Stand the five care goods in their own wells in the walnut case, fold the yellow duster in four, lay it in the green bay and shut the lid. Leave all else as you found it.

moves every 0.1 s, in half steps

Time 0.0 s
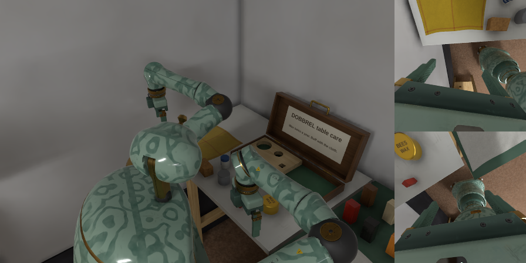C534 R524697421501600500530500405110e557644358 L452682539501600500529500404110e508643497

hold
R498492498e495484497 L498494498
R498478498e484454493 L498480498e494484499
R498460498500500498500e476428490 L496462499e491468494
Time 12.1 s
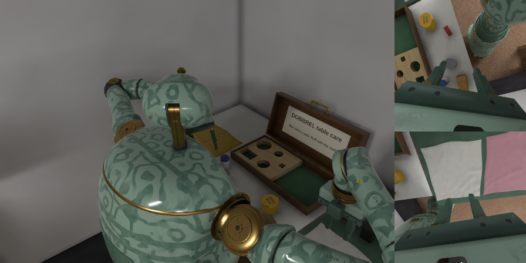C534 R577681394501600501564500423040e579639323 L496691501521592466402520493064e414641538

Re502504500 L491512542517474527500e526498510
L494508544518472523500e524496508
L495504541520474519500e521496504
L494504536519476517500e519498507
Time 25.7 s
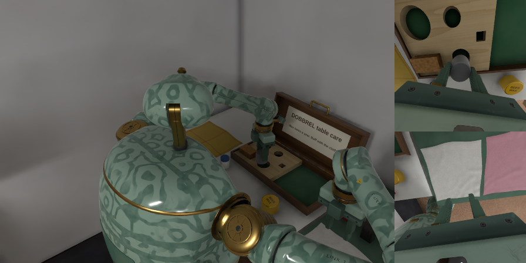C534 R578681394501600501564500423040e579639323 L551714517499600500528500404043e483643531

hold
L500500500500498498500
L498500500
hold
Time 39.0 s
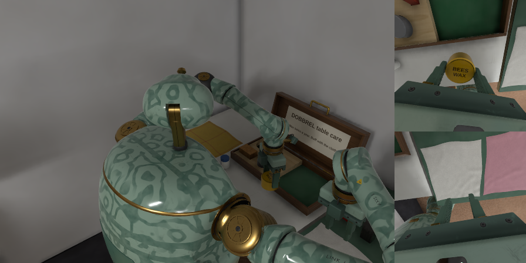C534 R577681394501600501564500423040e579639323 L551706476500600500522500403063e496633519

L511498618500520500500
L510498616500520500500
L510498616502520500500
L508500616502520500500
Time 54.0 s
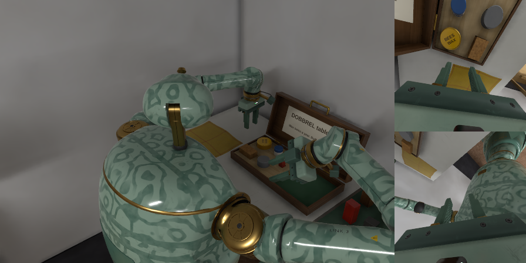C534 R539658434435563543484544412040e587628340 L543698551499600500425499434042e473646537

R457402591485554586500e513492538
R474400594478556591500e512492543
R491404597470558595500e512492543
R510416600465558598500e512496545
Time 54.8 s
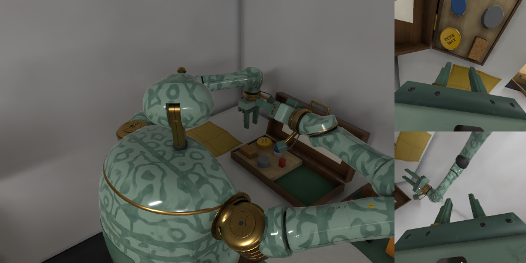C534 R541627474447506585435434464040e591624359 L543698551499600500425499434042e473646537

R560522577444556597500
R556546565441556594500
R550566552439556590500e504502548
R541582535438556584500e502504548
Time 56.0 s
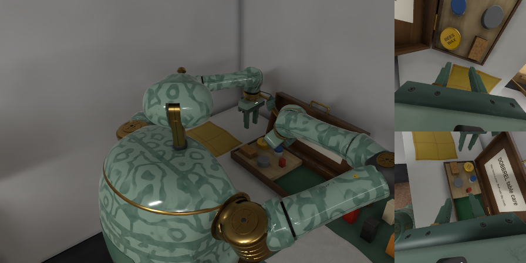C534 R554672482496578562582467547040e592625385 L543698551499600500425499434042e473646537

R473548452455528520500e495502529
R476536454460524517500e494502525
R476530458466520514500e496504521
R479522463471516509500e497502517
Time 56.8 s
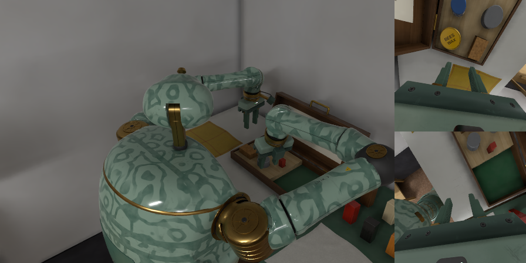C534 R546684467492596526595499531040e590626393 L543698551499600500425499434042e473646537

R497502496498502500500
hold
hold
B500500502
B500501512
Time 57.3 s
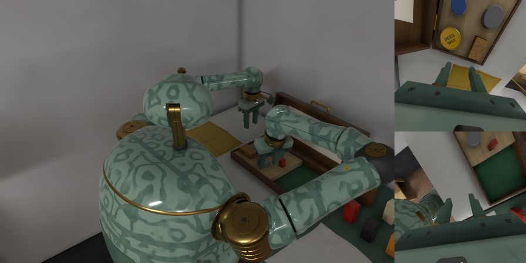C534 R546684467492597525595500530040e590626394 L543698551499600500425499433042e472646537

B499503528
B498504545
B498506558
B498506564
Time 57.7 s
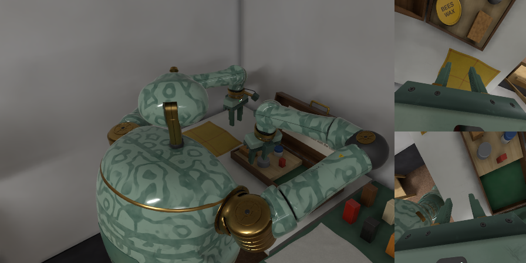C534 R537684477489597524591500541040e589626409 L524698560499600500434499425042e456646538

B497506563
R500498498 B497505555
B499504540
B500502522
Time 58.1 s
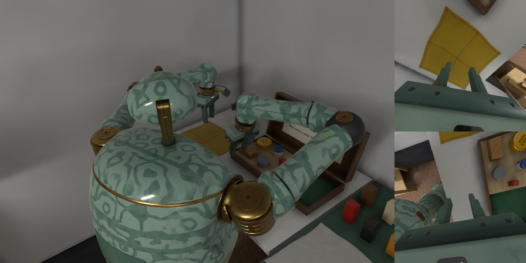C534 R522684488486597522584500554040e585626429 L497698568500600500446499416042e433646535

hold
L504498497502500500500
hold
hold
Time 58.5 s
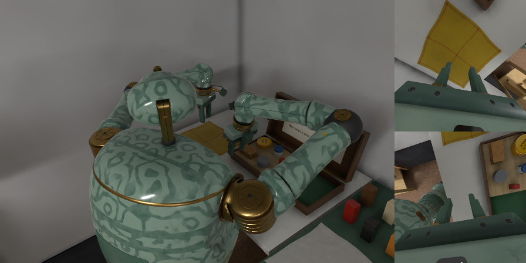C534 R522684489486597522583500556040e585626431 L496698568500600500447500415042e431646535

hold
hold
hold
hold
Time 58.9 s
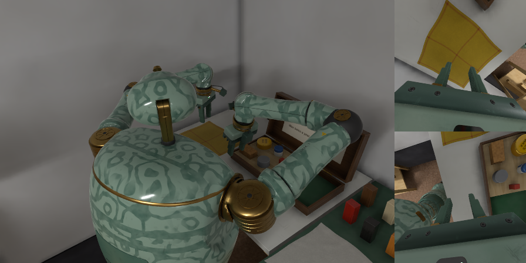C534 R522684489486597522583500556040e585626431 L496698569500600500447500415042e431646535

R494508523502500502500 L492502510503504504500
R486516549505500503500 L485504521506510509500
R479526577507500505500 L478508534509516515500
R472532596509500505500 L473510541511520516500
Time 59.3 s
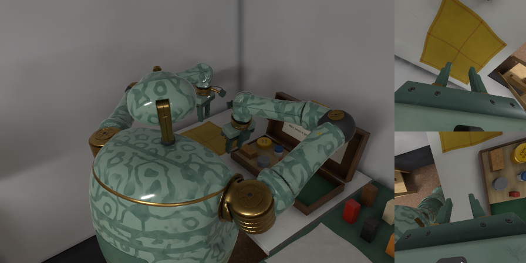C534 R520687498484596524583500556040e582629436 L493699573494600504442500419042e433646535

R470536607509502506500 L468510546515522518500
R471536609511502506500 L468510548515522518500
R473536608511500506500 L468510546515522518500
R471536609511500506500 L470510546517522515500
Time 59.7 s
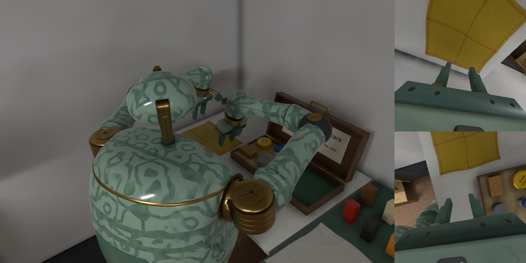C534 R514694520480593530583500555040e572639449 L487701583483597516430499429042e435648535

R471536609512502508500 L468510546519522515500
R470538607514502508500 L468512546519522515500
R475548598513502506500 L471524542517520513500
R478558583511502504500 L476538535514518510500
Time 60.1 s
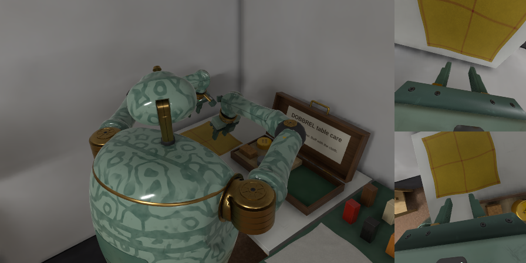C534 R509703542476590536583501555040e558651460 L480705592477592531420500440042e433651535

R485566555 L484554523509512506500
R491566528504500501500 L494560509507506503500
R497544509 L498542500
hold
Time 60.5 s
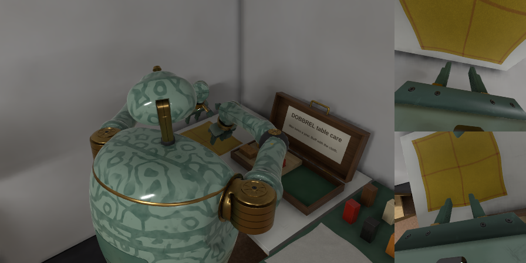C534 R507715550474589538583501555040e549660463 L478716596476590536416500445042e432657535

hold
hold
R500500500
hold
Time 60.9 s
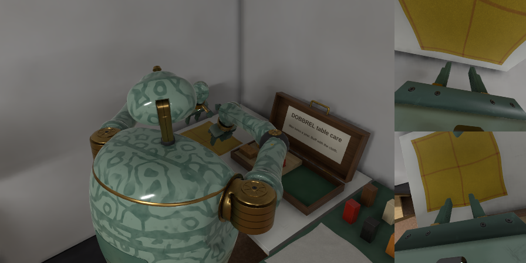C534 R507715550474589539584500555040e549660462 L478716596476590536416500445042e432657535

L502498498
hold
hold
hold
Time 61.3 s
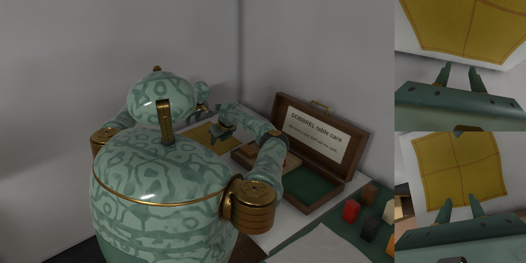C534 R507716550474589539584500555040e549660463 L478716595476590536416500445042e432657535

R498520500502498500500 L496520501500498500500
R498544502502496500500 L492544501500496500500
R501560504500494500500 L488560502500494500500
R501558504500494500500 L488558502500494500500e509522496
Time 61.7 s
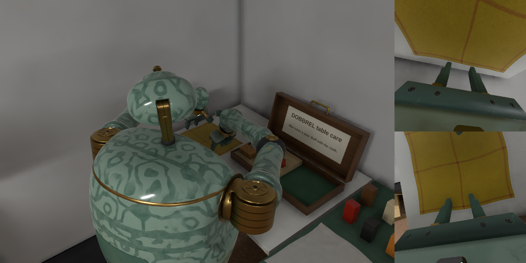C534 R507725551473589538582500558040e546665463 L477725596475590535418500442042e433661534

R500548502 L492546499500496500500
R500532500 L498530498
L498516498
R502512498
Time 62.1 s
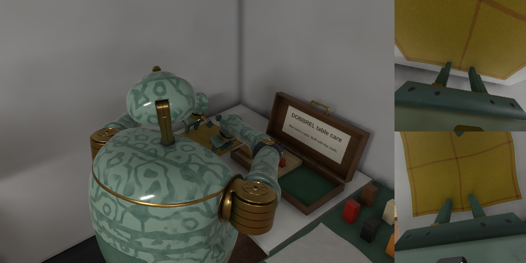C534 R507729551473588539581499558040e544669462 L476730596475590536419501441042e434664534

L500508500500500500497
hold
hold
hold
hold
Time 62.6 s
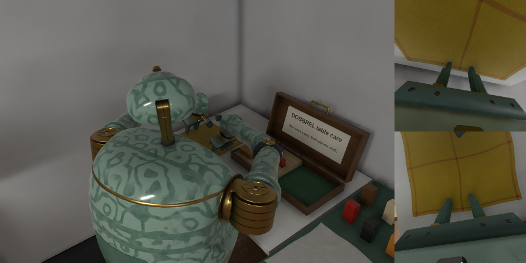C534 R507729551473588539581499558040e544669462 L476730596475590536419501441040e434664534

R502508498496500499490 L498506500496500501490
R502504498494500499490 L498504500496500499490
R500504500493500497490 L498504500496500499490
R500504500495500497490 L498504498496500499490
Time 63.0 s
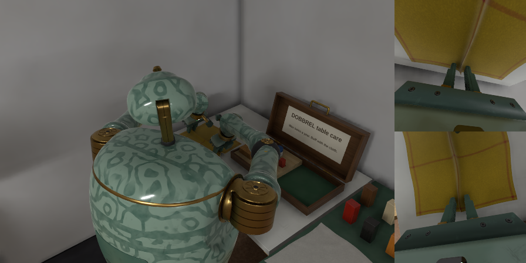C534 R507729551474589537581500558021e543669463 L476730596476591535419501441020e434664534

R498504498495500497490 L498504498496500499490
R500502498496500499490 L498504498496500499490
R500502498496500499494 L498504500496500499494
R500502498498500498495 L498502500496500499495
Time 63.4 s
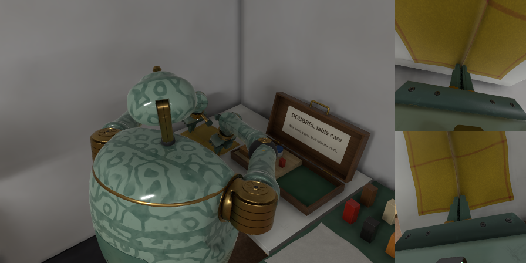C534 R507729551475590535581500559003e541668463 L476730596477592532419500441003e434664534

R500504500498500498495 L500502500498500498500
hold
hold
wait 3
R500490500 L500488500
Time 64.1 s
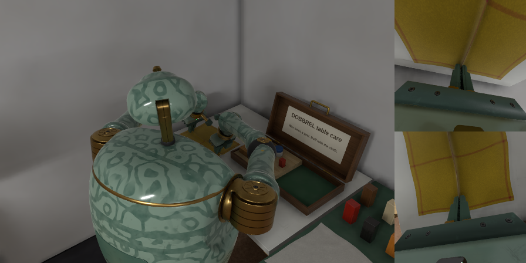C534 R507729551475591534581500559002e540668464 L476730596477592532419500441003e434664534

R500474500 L500470498
R500448502e513464504 L502444498
R498426500 L501424496
R498414500 L500412498
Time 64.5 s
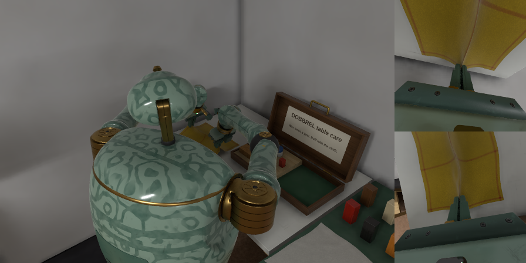C534 R507720552475591534581500558002e542662464 L476720596477592532419500441003e431659535

R498410500 L500410498
R500410502 L500410500
R500412500 L502412500
R498424500 L502424498
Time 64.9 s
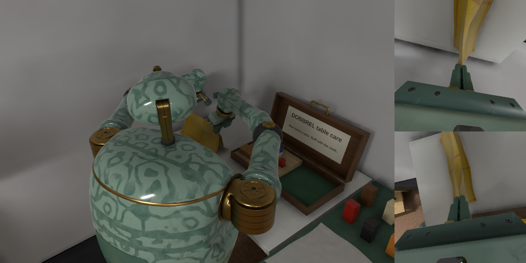C534 R507701552475591534581500559002e544652465 L476701596478592532419500441003e430650535

R498442500 L500442498
R498468500 L500468498
hold
hold
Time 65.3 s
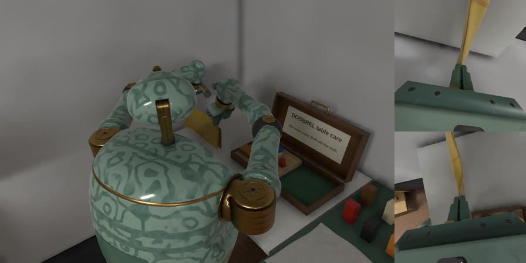C534 R507693552475591534581500559002e543648465 L476694595477592531419500441003e430647535

hold
R514500477e540490487 L514500477e498490498
R530500452502502498500e580488472 L530500450502500498500
R549500422502502498500e610488454 L548500425
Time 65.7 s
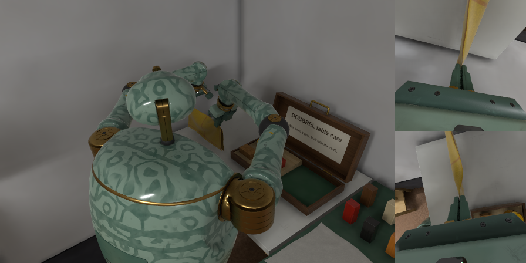C534 R509694548476591535582499558002e551647462 L479694591478592532419501441003e430645535

R557502407502500498500e613488441 L557502409502502498500
R559504398502500498500e610488432 L562504402502502498500
R561504398499500496500 L562504402501502496500
R561502398499500496500 L562504402501502496500
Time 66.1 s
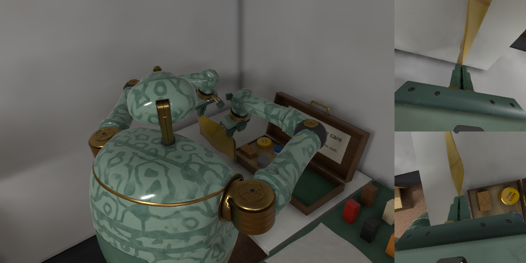C534 R521694528479590537582496557002e574645449 L491695572480592534418504443003e432643535

R561504398499500496500 L559504400501502496500
R553512397501502496500 L553510399501500496500
R537522402501502496500 L540520404503500495500
R504542420503500493500 L506542422503500493500
